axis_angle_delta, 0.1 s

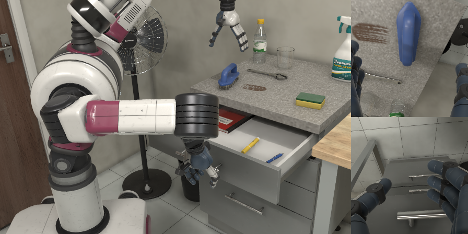R 483 -51 743, 18 18 -97, -71 71 0, 49, tips 0 -34 145, 23 32 146, 0 32 146, -23 32 146. L 639 463 1051, 0 0 -100, -84 54 0, 126, tips 0 76 145, 23 -74 147, 0 -74 147, -23 -74 147. Camera 404 -1100 1518, 0 89 -45, 100 -3 -7

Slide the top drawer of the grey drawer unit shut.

right position: 1.7 1.7 0.0; rotation: 0.72 -0.69 -0.05 0.3; gripper: 5.0; thumb: 0.0 -0.1 0.1; index: 0.0 0.0 0.0; middle: 0.0 0.0 0.0; ring: 0.0 0.0 0.0
left position: 0.0 0.0 0.0; thumb: 0.0 0.0 0.0; index: 0.0 0.0 0.0; middle: 0.0 0.1 0.0; ring: 0.0 0.0 0.0
